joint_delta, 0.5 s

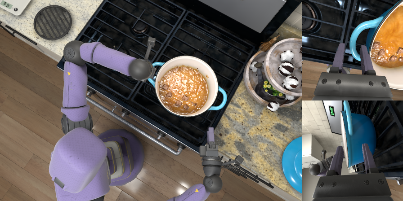R joints 67 18 -35 69 -81 59 31, 510 23 161, 29 93 -22, 8 -25 -96, 37. L joints -21 113 45 112 -85 96 88, 341 310 177, 21 27 -94, 79 -61 0, 30. Torso joints 330. Camera 284 36 999, 5 18 -98, 97 -23 0

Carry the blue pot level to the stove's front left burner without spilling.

R499501500501500500500500 L459479462507446440501500
